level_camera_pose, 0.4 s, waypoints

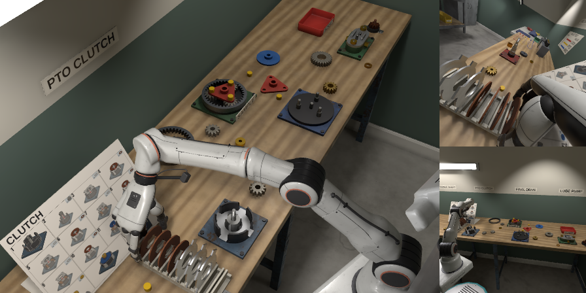R -203 1209 753, 14 99 -2, -53 6 -85, 68, tips 22 6 177, 21 129 178, 9 62 106, -14 57 94, -30 56 85. Base. Camera 1275, 0 73 68, 100 0 0
R449802438514599498447506415068t500500500i500500500m500500500r500500500l500500500 B500500500

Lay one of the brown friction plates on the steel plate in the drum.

R449802438514599498447506415052t500505500i501495500m500500492r500501494l501501494
